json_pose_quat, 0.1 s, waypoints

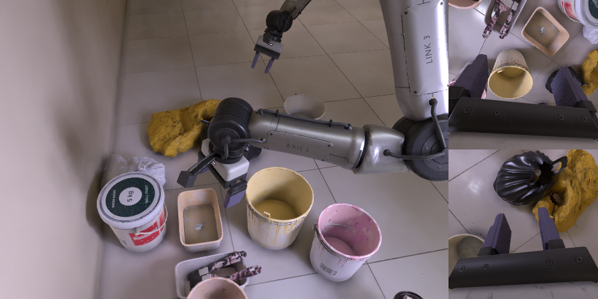R 119 -236 330, 39 45 -80, 92 -28 28, 42. L 296 364 412, 15 -2 -99, 52 -85 10, 94. Base. Camera 304 792 953, -3 -70 -71, -100 5 0
{"right": {"position": [0.119, -0.236, 0.330], "rotation": [0.058, -0.740, -0.596, -0.308], "gripper": 0.042}, "left": {"position": [0.296, 0.364, 0.412], "rotation": [0.031, 0.959, 0.273, 0.068], "gripper": 0.094}, "base": [0.000, 0.000, 0.000]}

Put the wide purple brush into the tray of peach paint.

{"right": {"position": [0.117, -0.236, 0.330], "rotation": [0.057, -0.739, -0.596, -0.311]}, "left": {"position": [0.272, 0.378, 0.366], "rotation": [0.025, 0.964, 0.246, 0.097], "gripper": 0.058}}
